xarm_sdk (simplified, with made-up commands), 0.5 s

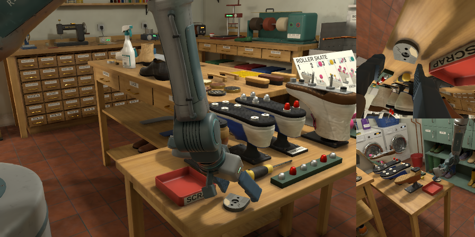R 517 -277 36, 63 2 -78, 1 100 4, 68. Camera -144 -575 447, 79 53 -31, 55 -84 -3
arm.set_servo_cartesian([516.9, -277.5, 35.7, 177.2, 38.7, 177.7])
arm.set_gripper_position(640)

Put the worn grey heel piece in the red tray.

arm.set_servo_cartesian([518.0, -281.8, 18.9, 177.2, 38.7, 177.7])
